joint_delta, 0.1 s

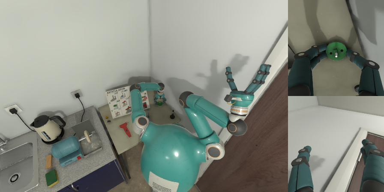R joints 158 -11 42 132 -32 -109 -12, 129 -207 1682, 63 14 77, -56 -61 56, 126, tips 0 -75 146, 12 74 147, -12 74 147. L joints 100 57 -103 80 -76 65 -30, 547 250 866, 0 1 -100, 35 -94 -1, 49, tips 0 35 145, 12 -30 147, -12 -31 146. Torso joints 470. Base. Camera -455 -32 2045, 63 29 -72, 37 -93 -5

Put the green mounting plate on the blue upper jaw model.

R500500500500500501500500i500500500m500500500 L499499499499499501500485t500485497i500510498m500511498 B500500500
